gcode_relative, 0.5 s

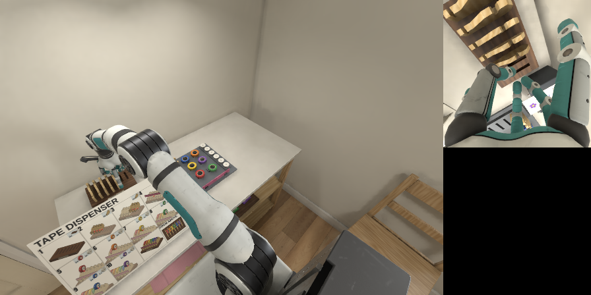R 807 128 893, 26 2 -96, 14 -99 2, 17, tips 0 -17 147, 95 -31 142, 9 13 146, -9 13 147, -95 -31 142. Base. Camera 5 132 1599, 54 -50 -68, -67 -74 0

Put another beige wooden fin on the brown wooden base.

G91 G1 X-42.2 Y-92.4 Z1.6 A0.4 B0.6 C32.0 S17.9
M100 (thumb) 0.0 1.2 0.1
M100 (index) 9.2 -3.4 -7.1
M100 (middle) 0.9 1.0 0.3
M100 (little) -10.6 -3.0 -7.3
